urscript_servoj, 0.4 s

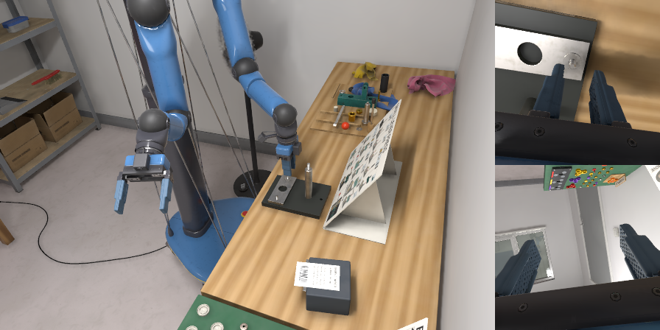R joints 63 -6 131 -8 -61 7, 279 -656 1137, 31 -85 -42, 94 34 0, 94. L joints -43 18 73 -2 -89 42, 430 -98 851, 4 1 -100, 2 100 1, 32. Torso joints 779. Base. Camera 802 -1102 1717, -37 70 -61, 91 40 -10
servoj([1.0921, -0.0964, 2.2869, -0.1338, -1.0633, 0.1223]) # right
rq_move(0) # right
servoj([-0.7438, 0.3100, 1.2691, -0.0290, -1.5550, 0.7272]) # left
rq_move(168) # left
set_torso([0.779])
set_base([0.000, 0.000, 0.0000])

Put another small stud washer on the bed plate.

servoj([-0.5514, 0.1494, 1.5891, -0.0362, -1.5632, 0.4082]) # left
set_base([0.000, 0.000, 0.0003])
